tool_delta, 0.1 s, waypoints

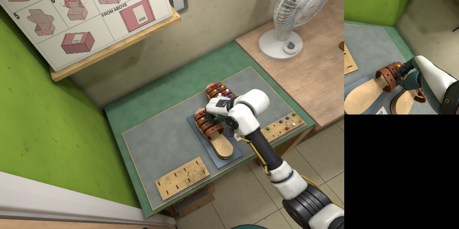R 36 756 373, -5 100 3, -82 -6 57, 4, tips 16 37 125, 24 54 125, 6 57 125, -10 42 58, -22 41 53. Base. Camera 896, -15 87 47, 99 17 0

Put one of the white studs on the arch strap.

R503501500501500501496t499506498i500498500m501495498r500500500l500500500 B500500499
